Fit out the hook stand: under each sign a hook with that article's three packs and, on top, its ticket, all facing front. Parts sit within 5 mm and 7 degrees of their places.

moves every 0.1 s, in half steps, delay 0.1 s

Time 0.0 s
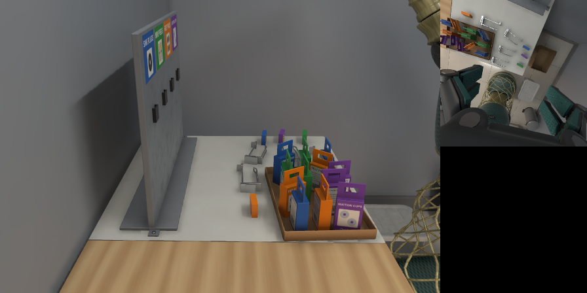C523 R567511557499600500496500600112e640458653

hold
B500500504
B500500514
B500500528
R500500494 B500500541
B500500552
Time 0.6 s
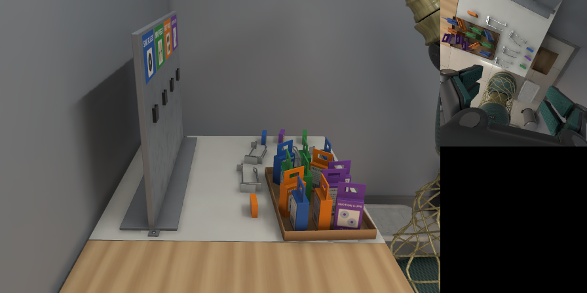C523 R567511548499600500490500600112e636458649

R501500496 B500500562
R500500497 B500500568
B500500572
B500500573
B500500572
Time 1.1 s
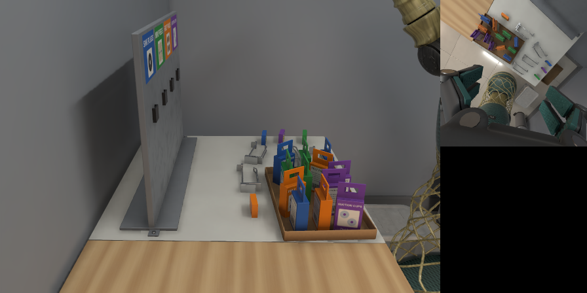C523 R575511504500600500463500593112e612458618

B500500567
B500500560
B500500550
B500500538
B500500526
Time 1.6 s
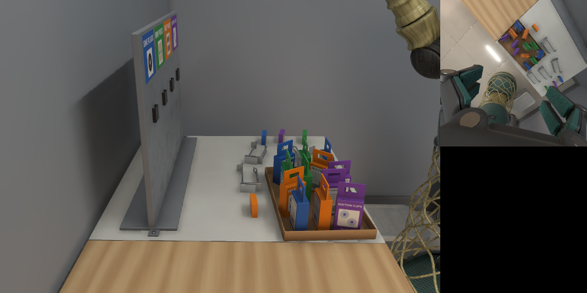C523 R589511473500600500444500583112e601458593

R500498503 B500500512
R499500504
hold
hold
hold
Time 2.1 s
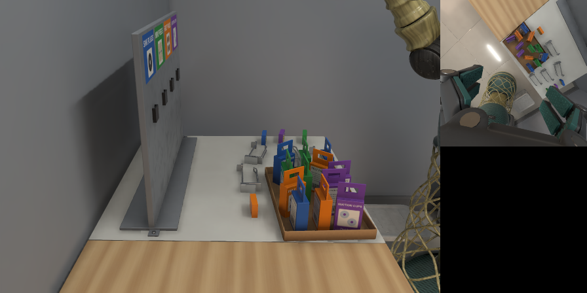C523 R590511471500600499443500582112e600458591

hold
hold
R495516512499496501460
R490534523496490504460
R480558542495484506460
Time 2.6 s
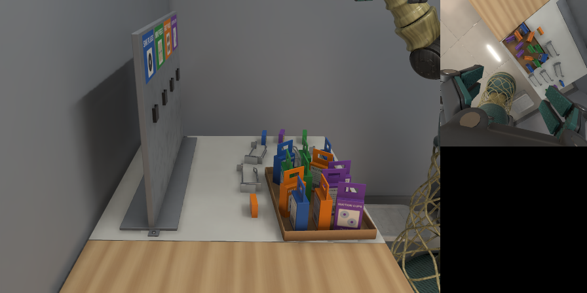C523 R589515474498600498440500580094e599459595

R474576558492480509468e465536574
R470588565491476510500e458546584
R469590566491474510500e461552587
R470592565491474510500e463558588
R472594566490474507500
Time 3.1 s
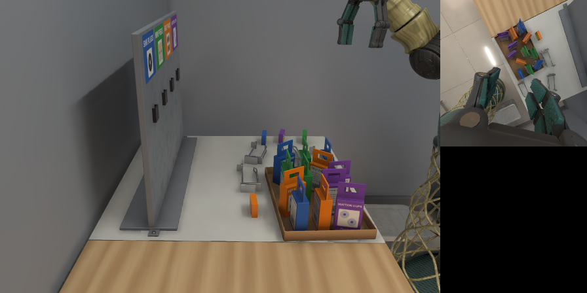C523 R581539491490599488423500564062e589472617

R470592568489474506500
R469592566489474506500e470578592
R470590565488474508500e471588593
R470590565488476508500e477592593
R472592566489476506500e484598594
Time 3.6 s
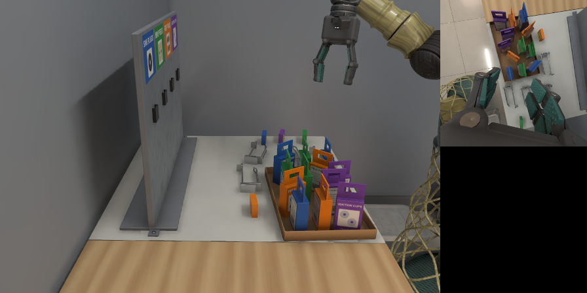C523 R573564509488596474410500543062e581494643

R472594566487474505500e490610597
R472592566487474505500e500616598
R470592568487476505500e510620596
R472592566489476503500e518622593
R473590565487474502500e528626588
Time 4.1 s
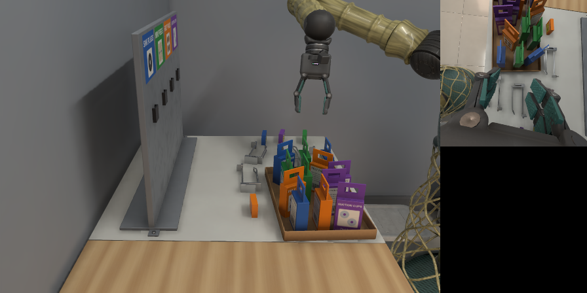C523 R565590528492591460402500520062e583527669

R476588562487476502500
R477580558489478500500
R482568546492482500500
R486556533494488500500
R491542519497494500500
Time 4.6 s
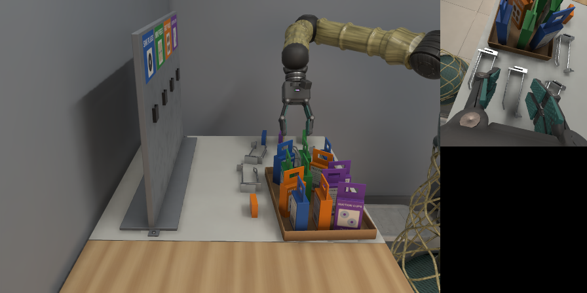C523 R559611542500587450400501501062e592553686

R497528506
R500514500
R501504499
hold
hold
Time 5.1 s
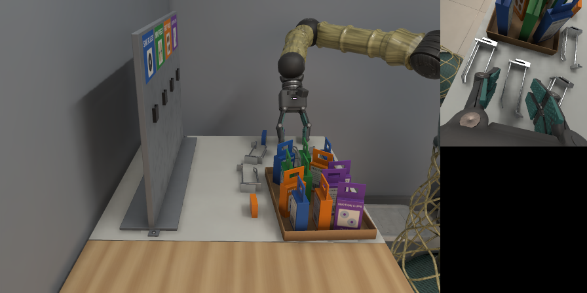C523 R559615543500587450400500500062e593554686

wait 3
R501498499
hold
R501498499
R501498499
hold
R501500496
R496504483499498501500
R493512472499498504500
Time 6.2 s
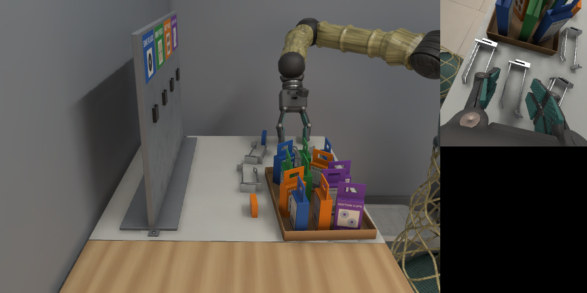C523 R559615542500587450400500500062e591552685

R495524471500498503500
R498530479
R499532486
R501530490499500501500
R501518493
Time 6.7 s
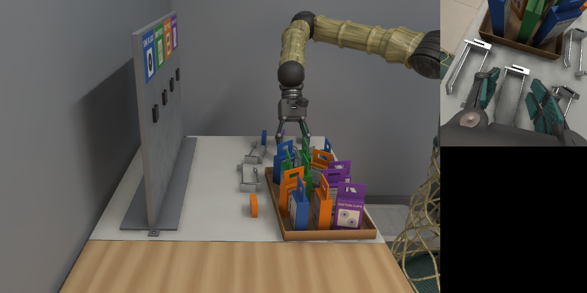C523 R557622536500586450400499499062e586546679

hold
hold
R500498500500500500471
hold
hold
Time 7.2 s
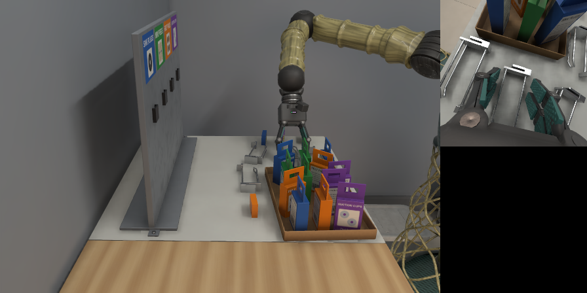C523 R557623535499586449400499499051e586546678

hold
hold
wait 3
R500478500501502501500
R493454502502506504500
R471436511506522520500
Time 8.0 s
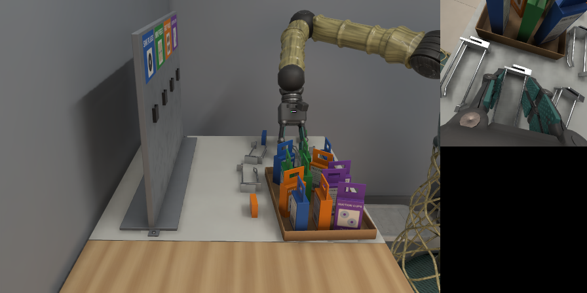C523 R557620536498586450400498500045e586546679

R443426521513540533500
R423418530519554545500e497468489
R412418536525560550500e480440460
R409418536530564550500e465406432
R409416536535566548500e455386404
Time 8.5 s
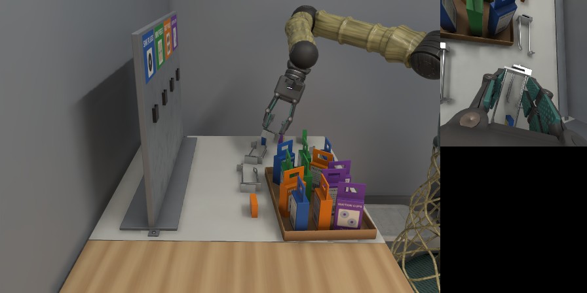C523 R539600544451584475415462537045e584533673

R412416536540564545500e451388385
R417420535541562541500e455392372
R418420536544562538500e462396359
R419418534547562535500e468406351
R424418533549560529500e474424354
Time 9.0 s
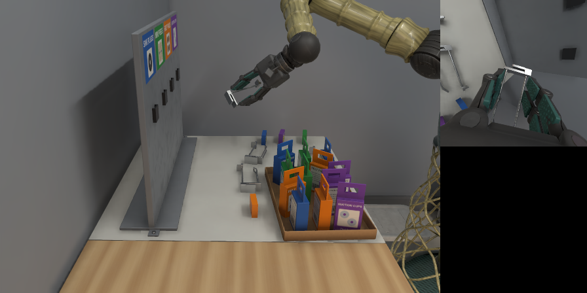C523 R515578555428557540466421551045e573506641

R426422533551558525500e477442357
R433434528545550519500e489446365
R443450521536540514500e503442370
R457468512523526508500e511452396
R469484504511512502500e513466430
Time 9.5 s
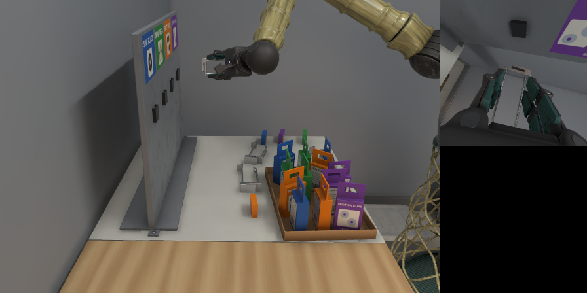C523 R497561563451521585499403524045e571491607

R482496502504502501500e508480464
hold
hold
hold
hold
R489498479501490501500e509484476
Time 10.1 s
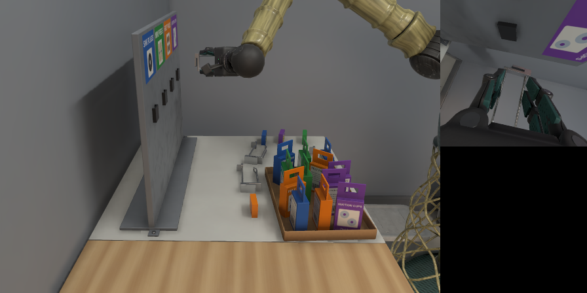C523 R493560563453518586501402521045e572489603

R476496459500480503500e516470453
R464490456e517470440
R458488469499494501500e514480437
R460494482e513484441
R470500489e512486449
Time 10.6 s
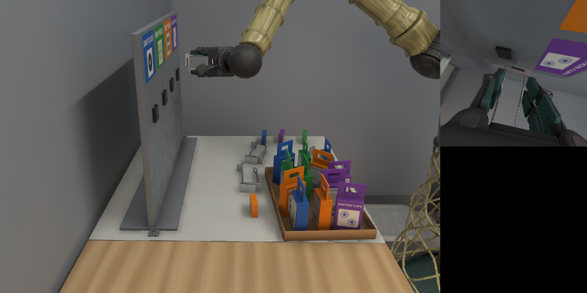C523 R484559555445517582500402521045e576483587

R486504492e506494467
R497508497
R499508504503500500500
R499508507506500500500
R500512500514500499500e504500460
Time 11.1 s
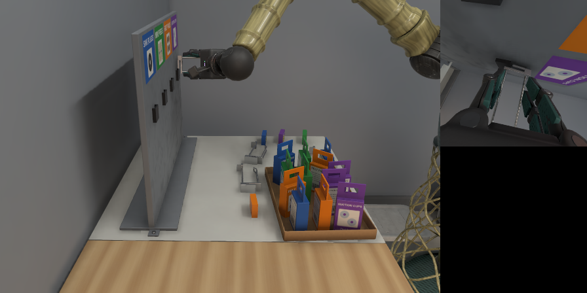C523 R481561555445516582500402520045e576482582

R500514497521500498500e511498432
R498510496515500498500e508498450
hold
hold
hold
